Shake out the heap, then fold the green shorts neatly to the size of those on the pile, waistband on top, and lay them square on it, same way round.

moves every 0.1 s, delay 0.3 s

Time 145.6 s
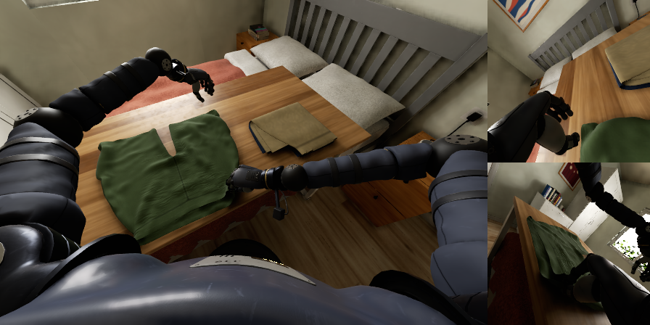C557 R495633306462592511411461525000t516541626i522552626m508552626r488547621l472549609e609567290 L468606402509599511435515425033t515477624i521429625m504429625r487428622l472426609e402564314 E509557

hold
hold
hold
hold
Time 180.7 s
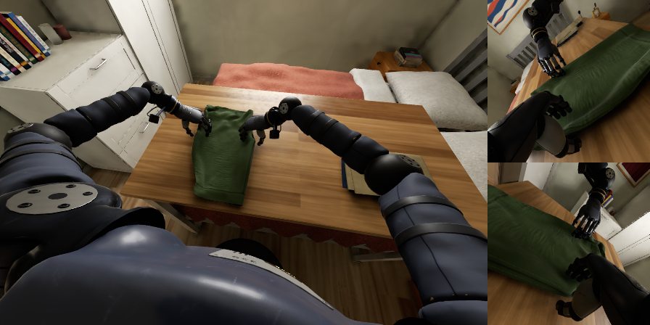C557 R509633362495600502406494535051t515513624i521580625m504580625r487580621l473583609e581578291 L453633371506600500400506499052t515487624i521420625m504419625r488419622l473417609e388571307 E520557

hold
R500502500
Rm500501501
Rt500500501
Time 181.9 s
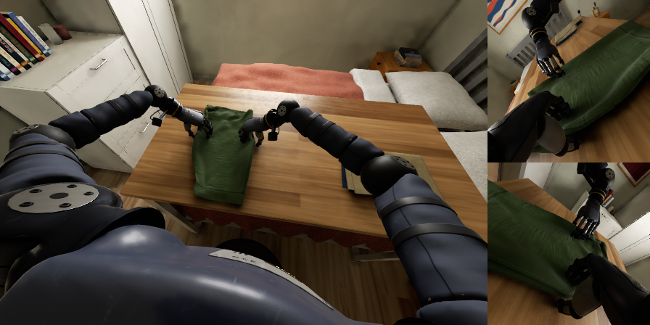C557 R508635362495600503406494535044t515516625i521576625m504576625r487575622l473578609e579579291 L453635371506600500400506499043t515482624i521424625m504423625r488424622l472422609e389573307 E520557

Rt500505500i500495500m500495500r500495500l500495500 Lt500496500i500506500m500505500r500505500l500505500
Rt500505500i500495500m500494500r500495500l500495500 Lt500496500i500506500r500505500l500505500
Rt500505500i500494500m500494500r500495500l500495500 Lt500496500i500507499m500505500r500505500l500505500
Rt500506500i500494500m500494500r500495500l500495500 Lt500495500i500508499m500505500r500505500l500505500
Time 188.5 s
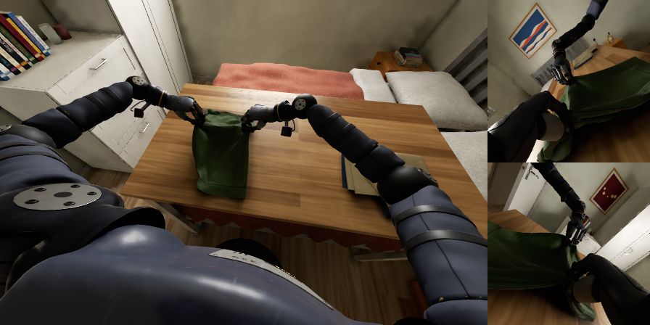C558 R506616361467594512412465532000t516548623i523562626m504561627r488551620l473555609e589582285 L455616370536593500407536499000t513455623i523444627m505441626r487450622l473449609e384568302 E520557

R500475495501500505500e509494498 L499475495500500494500
R500473495501500505500e508495498 L498474495500500494500
R500473495502500505500e507496498 L498474495500500495500
R500474495502500505500e507496497 L499473495500500495500
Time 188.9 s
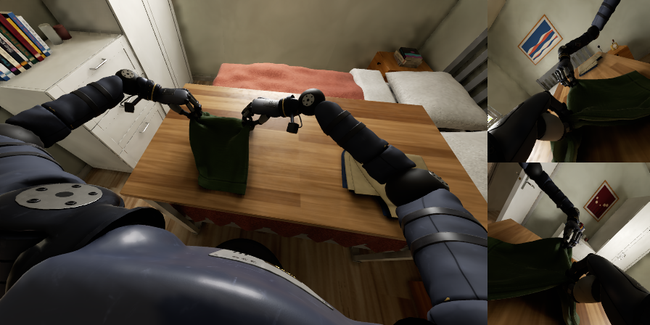C557 R506606359460590515415457531000t516548623i523562626m504561627r488551620l473555609e593581284 L454606368543591500409543499000t513455623i523444627m505441626r487450622l473449609e381565300 E520557

R501475495502500505500e507496497 L499474495500500495500
R501475495502500505500 L498476495500501495500
R500475494501500504500 L498475494500501495500
R500475493501500504500r500499500 L498474494499500496500
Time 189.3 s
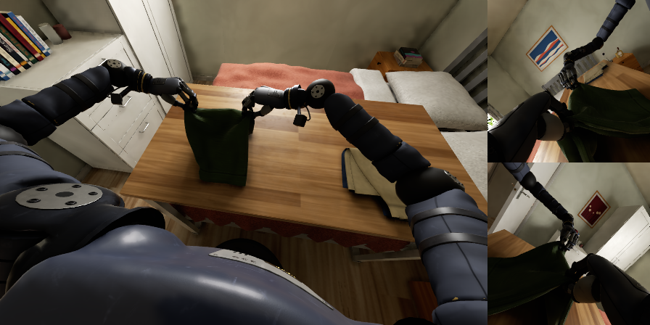C557 R505595357454587517419450530000t516548623i523562626m504561627r488550620l473555609e596579283 L454594366550587501413550499000t513455623i523444627m505441626r487450622l473449609e379560297 E520557

R500474493501500504500 L498474494499500496500
R500474493501500504500 L499474493500500496500
R500474493502500504500r500501501 L498475493500500496500
R500476493502500504500r500502501e506492499 L498477494500500496500
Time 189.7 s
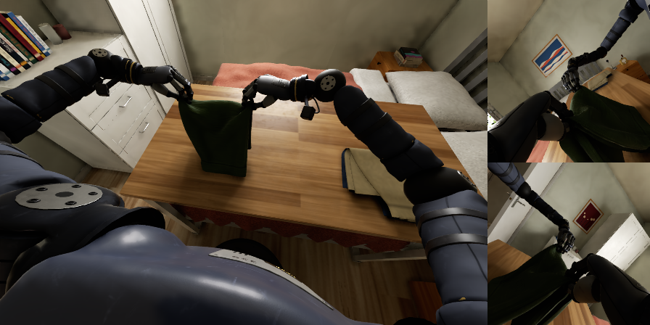C557 R505584355448583520422444529000t516548623i523562626m504561627r488549620l473555609e599577282 L453583364556583500417556500000t513455623i523444627m505441626r487450622l473449609e377557295 E520557

R500479494501499503500 L498478494500500496500
R500482495501500504500 L499481494500500496500
R499484495501500504500 L499485496500500496500
R500491497r500499500 L500491498
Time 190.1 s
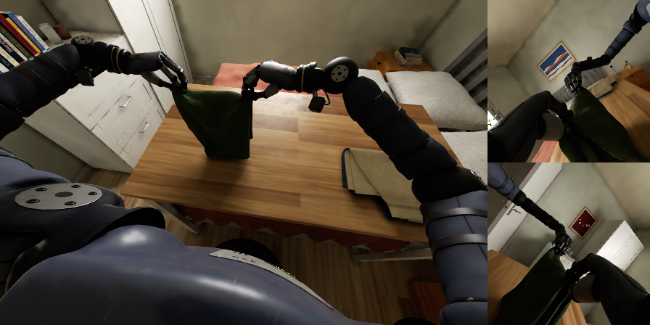C557 R505572352443579522426439528000t516548623i523562626m504561627r488550620l473555609e601574282 L453572361561580500420561499000t513455623i523444627m505441626r487450622l473449609e375553292 E520557

R501497499
hold
Rr500502500
hold
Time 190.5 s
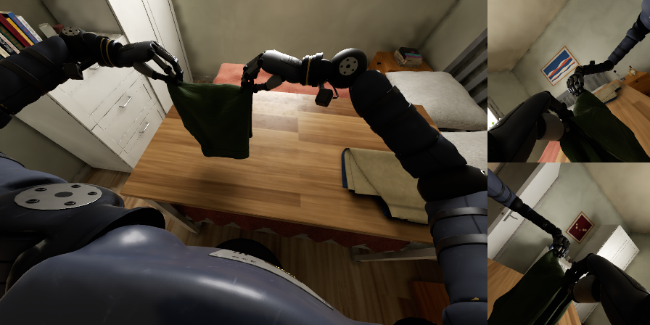C557 R505566351440577522428436527000t516548623i523562626m504561627r488551621l473555609e602573281 L452566360564576500424564500000t513455623i523444627m505441626r487450622l473449609e374550290 E520557

R500497499r500501500 L500497499
R500491500r500497499e500491500 L500491499e500491500
R500483500e500483500 L500483500e500482500
R500477499r500498499e500478500 L500477499e500478500
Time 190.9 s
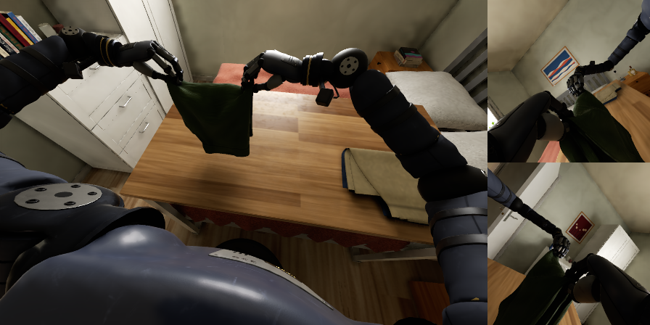C557 R505566351440577522428436527000t516548623i523562626m504561627r488551621l473555609e602573281 L453566359564576500424564500000t513455623i523444627m505441626r487450622l473449609e374550290 E520557

R500474498r500501500e500477501 L500473499e500480500
R500476499e500478500 L500477499e500481500
R500479500t504533480e500480500 L500480500e500480500
R501480500r500499500e500480499 L500480500e500479500
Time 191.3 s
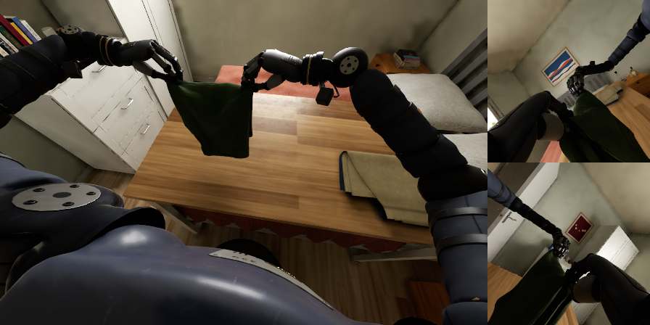C557 R505566351440577522428436527000t516548623i523562626m504561627r488549620l473555609e602573281 L453565359565576500424565500000t513455623i523444627m505441626r487450622l473449609e374550290 E520557

R501481500e501480499 L500480500e500478500
R501486499e501484498 L500486499e500480499
R500494499r500501500e500493499
Re500499500
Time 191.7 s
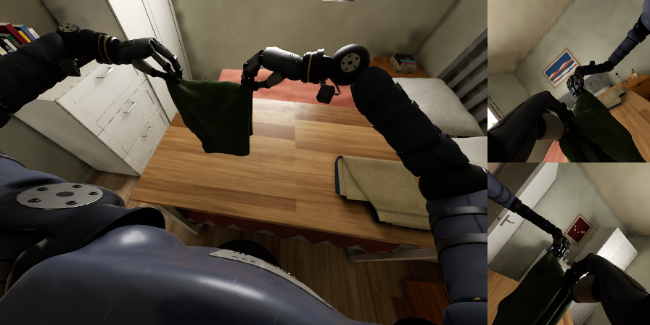C558 R505565351440577522428436527000t516548623i523562626m504561627r488550620l473555609e602572282 L453564359564576500424564500000t513455623i523444627m505441626r487450622l473449609e374550290 E520557

hold
Rr500499500
Rr500498499
hold
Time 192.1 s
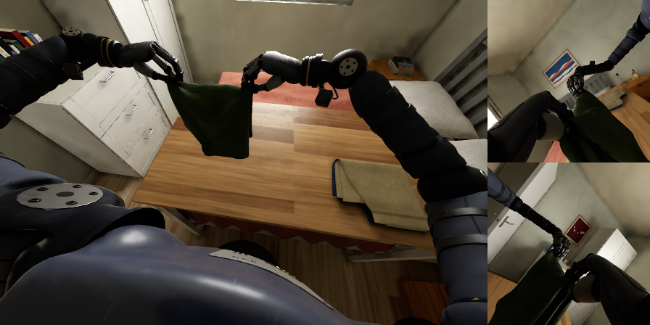C557 R505566351440577522428436527000t516548623i523562626m504561627r488550620l473555609e602573281 L452566359564577500423564499000t513455623i523444627m505441626r487450622l473449609e374550290 E520557

Rr500501500
Rr500500501
hold
hold
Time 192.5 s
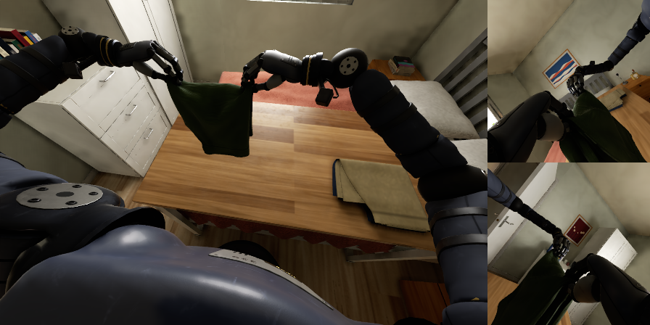C557 R505566351440577522428436527000t516548623i523562626m504561627r488549620l473555609e602573281 L452566359564576500424564500000t513455623i523444627m505441626r487450622l473449609e374550290 E520557

Rr500503501
Rr500504501
Rr500503501
Rr500498499
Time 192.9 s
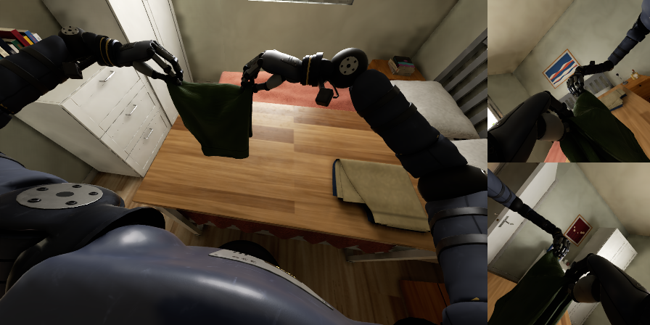C557 R505566351440577522428436527000t516548623i523562626m504561627r488549621l473555609e602573281 L452566359564576500424564499000t513455623i523444627m505441626r487450622l473449609e374550290 E520557

Rr500496498
Rr500497499
hold
Rr500501500
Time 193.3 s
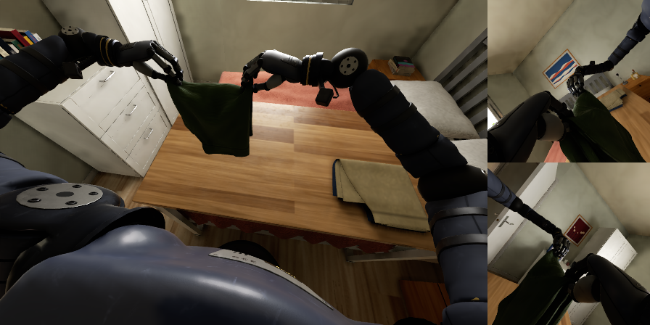C557 R505566351440577522428436527000t516548623i523562626m504561627r488552621l473555609e602573281 L452566359564576500424564499000t513455623i523444627m505441626r487450622l473449609e374550290 E520557

Rr500502501
B500500496
Rr500499500 B500500488
Rr500500499 B500500480
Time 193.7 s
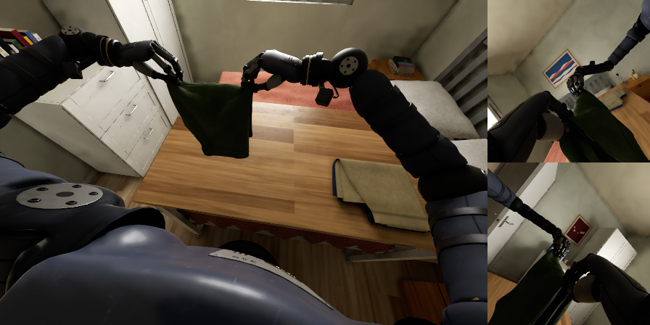C557 R505566351440577522428436527000t516548623i523562626m504561627r488550620l473555609e602573281 L452566359564576500424564500000t513455623i523444627m505441626r487450622l473449609e374550290 E520557

B500500473
R503499500 L502499500 B500500466
Rr501498499 B500500459
B500500453
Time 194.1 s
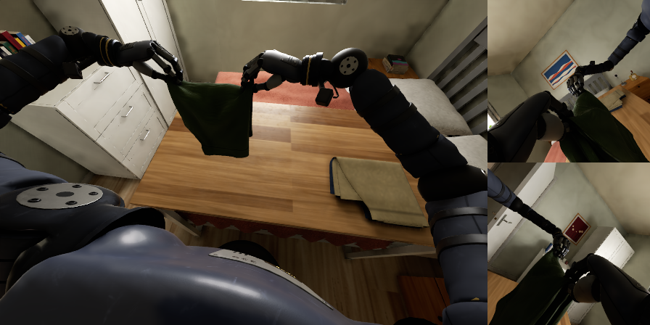C557 R505566351440577522428436527000t516548623i523562626m504561627r488550621l473555609e602573281 L453566359565576500424565499000t513455623i523444627m505441626r487450622l473449609e375550290 E520557

R501500499 B500500447
B500500442
L502499499 B500500437
B500500433
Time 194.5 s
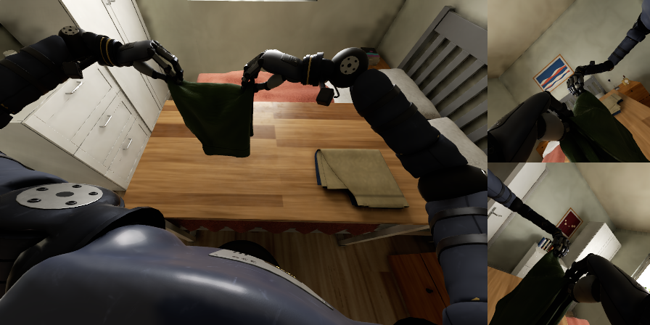C557 R505566351440577522428436527000t516548623i523562626m504561627r488550620l473555609e602573281 L453566360565576500424565499000t513455623i523444627m505441626r487450622l473449609e375550290 E520557

R501499499 B500500428
B500500425
B500500422
R501499499 B500500420
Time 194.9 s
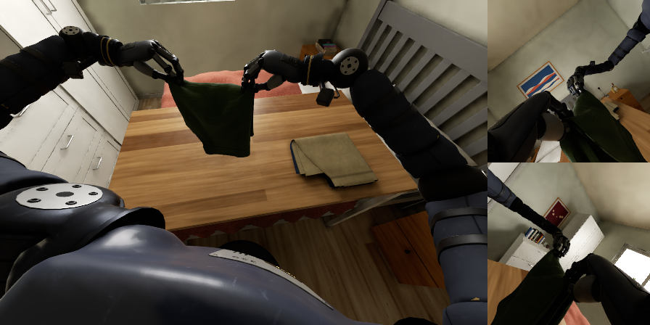C558 R505566351440577522428436527000t516548623i523562626m504561627r488550620l473555609e602573281 L453566359565576500424564499000t513455623i523445627m505441626r487450622l473449609e375551290 E520557

B500500418
B500500417
B500500417
B500500418
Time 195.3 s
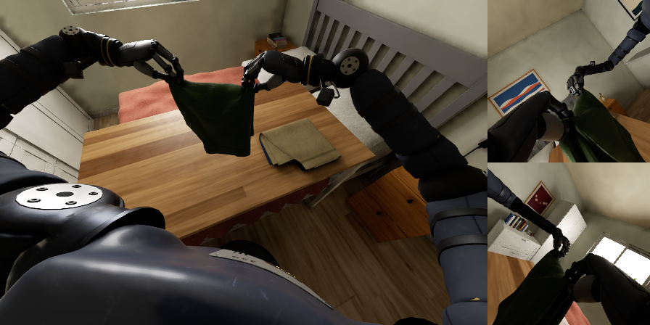C558 R505566351440577522428436527000t516548623i523562626m504561627r488550620l473555609e602573281 L453566359564576500424564499000t513455623i523445627m505441626r487450621l473449609e374551290 E520557

Lt508464478 B500500419
B500500420
B500500422
B500500426
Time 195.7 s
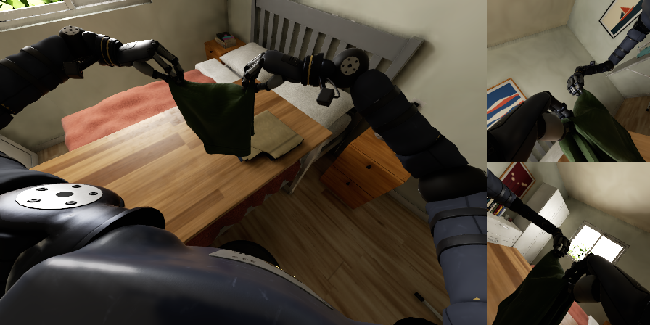C558 R505566351440577522428436527000t516548623i523562626m504561627r488550620l473555609e602573281 L453566359564576500424564499000t513455623i523445627m505441626r487450621l473449609e374551290 E520557

B500500430
B500500434
B500500438
Lm500513494 B500500444
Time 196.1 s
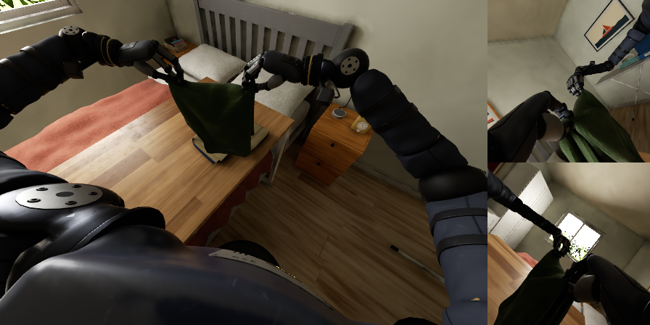C558 R505566351440577522428436527000t515549623i523562626m504561627r488550620l473555609e602573281 L453566359564576500424564499000t512455623i523445627m505441626r487450621l473449609e374551290 E520557

Lr501501500 B500500450
B500500456
R499499499 Li496525488 B500500462
L498500500 B500500469
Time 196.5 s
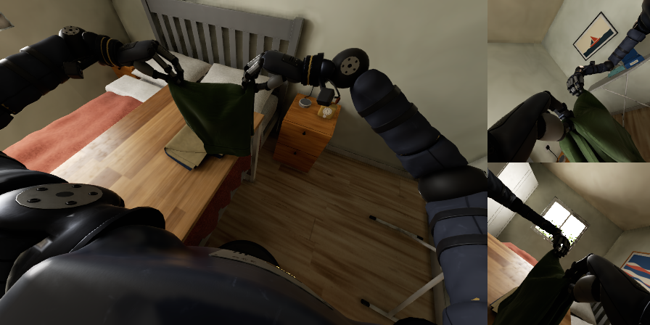C557 R505566351440577522428436527000t515549623i523562626m504561627r488550620l473555609e602573281 L453566359564576500424564499000t512455623i523445627m504441626r487450621l473449609e374551290 E520557

B500500476
R499500500 L499499499 B500500483
L499499499 B500500491
R499499499 B501500497
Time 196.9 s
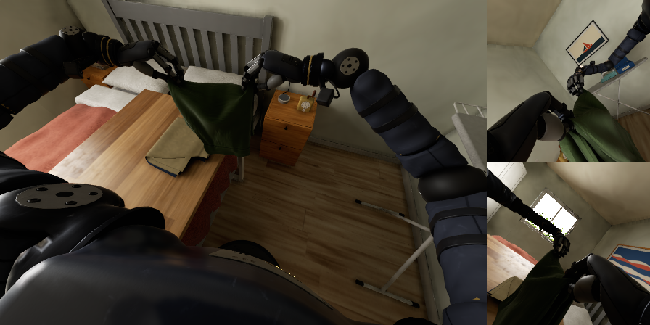C557 R505566351440577522428436527000t515549623i523562626m504561627r488550620l473555609e602573281 L453566360564577500423564500000t512455623i523445627m504441626r488451621l473449609e374551290 E520557

R499499499 B506500500
B515500501
B524500501
B532500500
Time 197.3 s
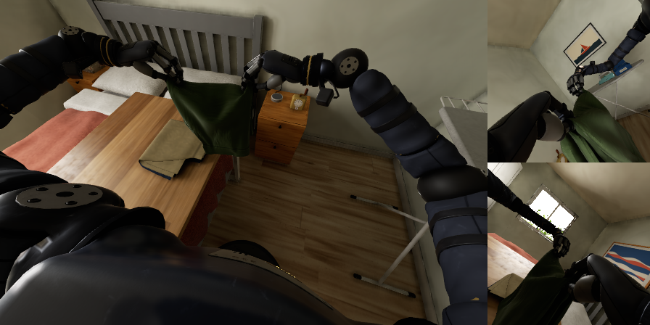C557 R505566351440577522428436527000t515549623i523562626m504561627r488550620l473555609e602573281 L453566360564576500424564500000t512455623i523445627m504441626r488451621l473449609e374550291 E520557

B540500500
B547500500
L500500500 B553500501
B558500501
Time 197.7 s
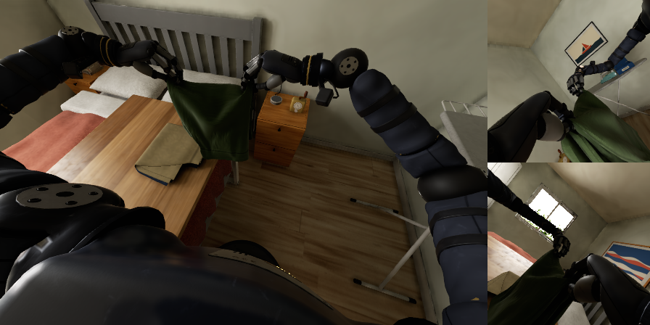C557 R505566351440577523428436527000t515549623i523562626m504561627r488550620l473555609e602573282 L453566360565576500424565500000t512455623i523445627m504441626r488451621l473449609e375550291 E520557

B563500500
B566500500
B568500500
B569500501
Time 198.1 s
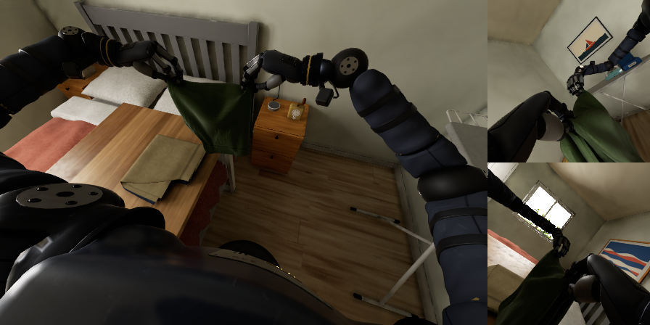C557 R505566351440577522428436527000t515549623i523562626m504561627r488550620l473555609e602573282 L453566360565576500424565500000t512455623i523445627m504441626r488451621l473449609e374550291 E520557

B568500501
B567500500
B565500500
B562500500
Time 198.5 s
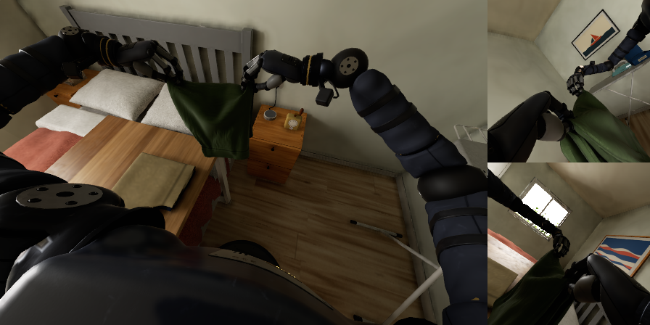C557 R505566351440577522428436527000t515549623i523562626m504561627r488550620l473555609e602573281 L452566359564576500424564499000t512455623i523445627m504441626r488451621l473449609e374550290 E520557

B557500500
B551500500
B545500501
B538500501
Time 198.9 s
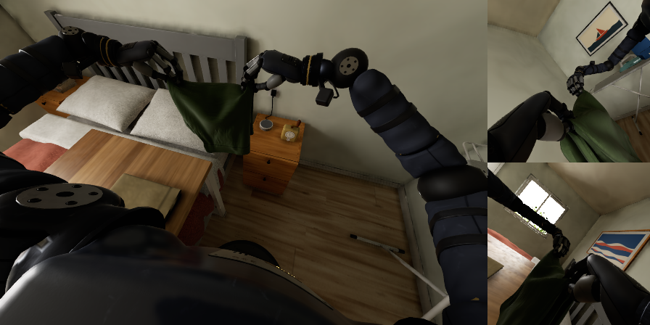C558 R505566351440577522428436527000t515549623i523562626m504561627r488550620l473555609e602573281 L452566359564576500424564499000t512455623i523445627m504441626r488451621l473449609e374550290 E520557

B530500500
B522500500
B513500500
hold
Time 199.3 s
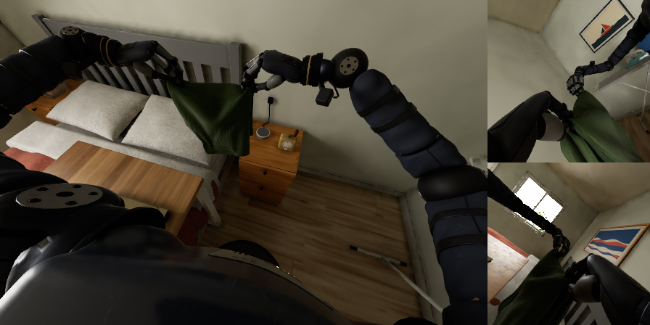C558 R505566350440577522428436527000t515549623i523562626m504561627r488550620l473555609e602573281 L452566359564576500424564499000t512455623i523445627m504441626r488451621l473449609e374550290 E520557

B500500504
B500500510
B500500517
B500500523
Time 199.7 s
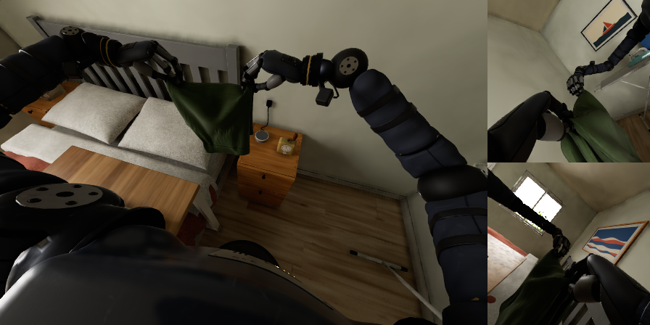C558 R505566350440577522428436527000t515549623i523562626m504561627r488550620l473555609e602573281 L452566359564577500423564499000t512455623i523445627m504441626r488451621l473449609e374550289 E520557

R499500501 L499500501 B500500530
B500500536
B500500542
L499499498 B500500548
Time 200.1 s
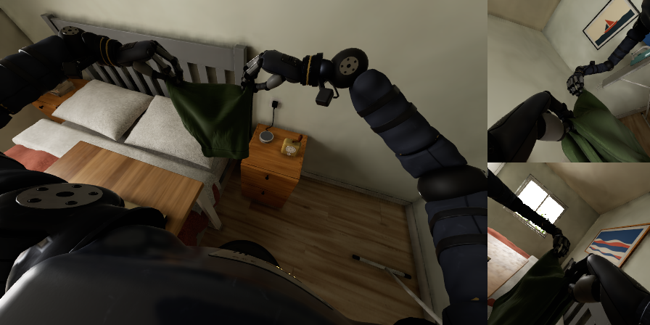C558 R505566351440577522428436527000t515549623i523562626m504561627r488550620l473555609e602573281 L452566359564576500424564499000t512455623i523445627m504441626r488451621l473449609e374550290 E520557

L499499499 B500500553
B500500558
B500500562
R499499499 B500500566
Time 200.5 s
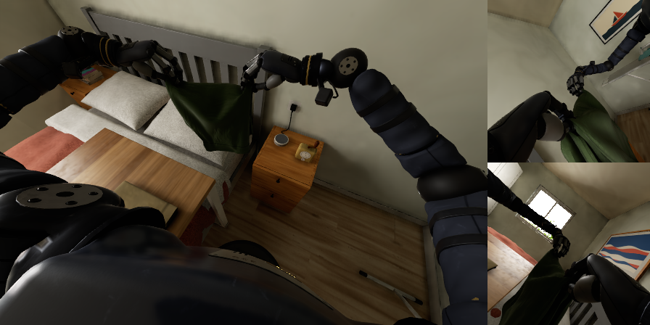C557 R504566351440577522428436527000t515549623i523562626m504561627r488550620l473555609e602573282 L452566359564576500424564500000t512455623i522445627m504441626r488451621l473449609e374550290 E520557

L499499499 B500500570
B500500574
B500500577
B500500579
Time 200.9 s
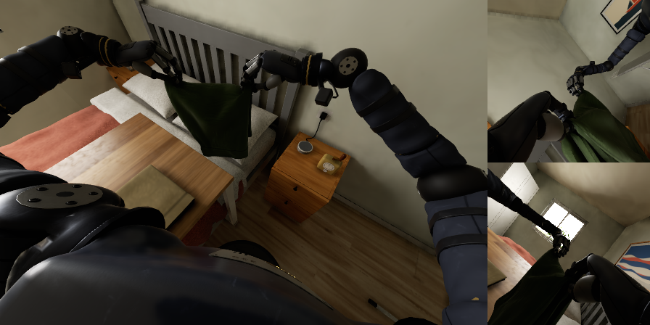C558 R504566351440577522428436527000t515549623i523562626m504561627r489549619l473555609e602573281 L452566359564576500424564499000t512455623i522445627m504441626r488451621l473449609e374550290 E520557

B500500581
B500500583
B500500584
B500500584
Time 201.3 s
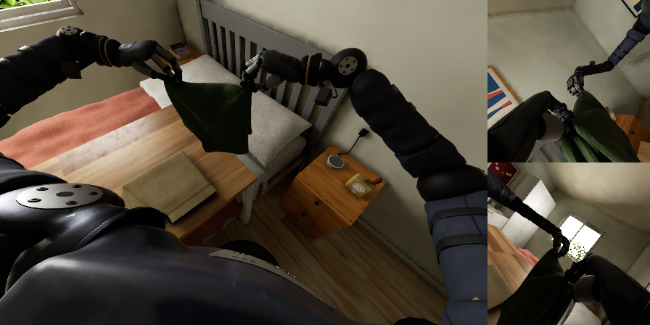C558 R504566351440577522428436527000t515549623i523562626m504561627r489549619l473555609e602573281 L452566359565576500424565499000t512455623i522445627m504441626r488451622l473449609e374550290 E520557

B500500583
B500500583
B500500582
B500500580
